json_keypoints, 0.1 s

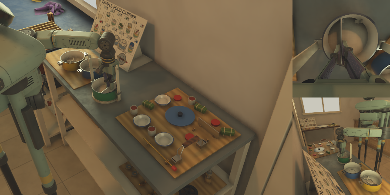R 641 -67 836, -1 0 -100, 7 100 0, 2. Base. Camera -318 -821 1742, 67 39 -63, 50 -87 0
{"arm": {"points": [641.9, -67.5, 956.1, 640.3, -78.2, 836.0, 642.0, -56.2, 836.1]}, "base": [0.0, 0.0, 0.000]}

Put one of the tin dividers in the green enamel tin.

{"arm": {"points": [642.0, -67.4, 951.6, 640.7, -77.1, 831.5, 642.1, -57.1, 831.6]}}
